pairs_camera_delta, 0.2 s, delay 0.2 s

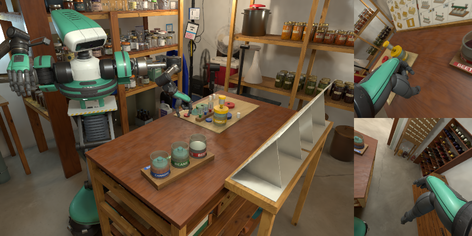R -607 -123 969, -1 89 45, 31 43 -85, 96, tips 15 -12 123, 21 106 124, 4 106 125, -13 107 122, -28 104 102. L 37 -20 1256, 0 90 44, -97 11 -23, 23, tips 15 -20 124, 15 -73 126, 6 -44 74, -10 -40 66, -21 -40 59. Base. Camera 686, 0 -89 -45

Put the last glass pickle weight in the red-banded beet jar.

R: position x=+0 y=+0 z=+0 | L: position x=+27 y=-37 z=+89 rotation rx=+0.6 ry=-11.5 rz=-5.3 grip=-1 thumb thumb_x=+0 thumb_y=+0 thumb_z=+0 index index_x=+0 index_y=+0 index_z=+0 middle middle_x=+0 middle_y=+1 middle_z=-1 ring ring_x=+0 ring_y=+0 ring_z=+0 little little_x=+0 little_y=+0 little_z=+0 | base forward=+0 left=+0 turn_left=+0.0
